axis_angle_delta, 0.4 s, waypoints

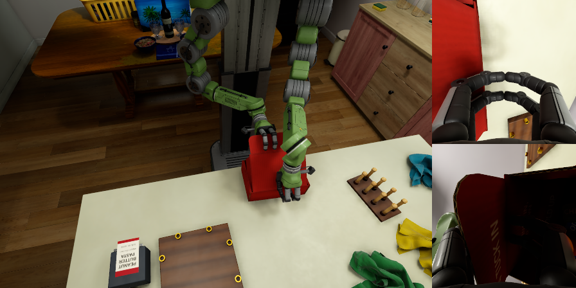R 468 -28 195, 100 -3 -3, -3 0 -100, 15, tips 18 -15 131, 18 16 131, -18 16 132, -18 -15 131. L 614 12 91, 27 0 -96, 96 -1 27, 0, tips 18 8 130, 18 -5 130, -18 -6 130, -18 7 130. Base. Camera 959 -293 929, -61 7 -79, 14 99 -3

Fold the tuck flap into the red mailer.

right position: -4.4 0.1 2.1; rotation: 0.02 1.00 -0.01 27.9; gripper: 1.1; thumb: 0.0 0.3 0.0; index: 0.0 -0.3 0.0; middle: 0.0 -0.4 -0.1; ring: 0.0 0.2 0.0
left position: -0.1 0.0 -0.2; rotation: 0.37 -0.91 0.18 0.5; thumb: 0.0 -0.2 -0.1; index: 0.0 0.2 -0.1; middle: 0.0 0.1 -0.1; ring: 0.0 -0.2 -0.1
base: 0.0 0.0 0.0
